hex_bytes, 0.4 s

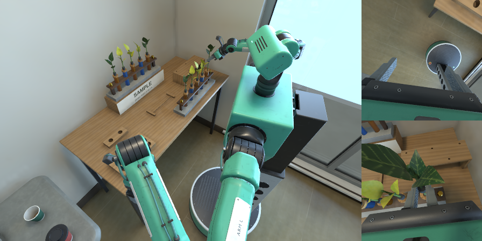R 217 748 1280, -59 70 39, 55 0 84, 17. L -123 629 266, 0 100 0, 35 0 94, 110. Base. Camera 1852, 0 75 66, 100 0 0

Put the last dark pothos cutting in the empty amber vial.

6A17FF965800800800FFB800800800800800800000800800800
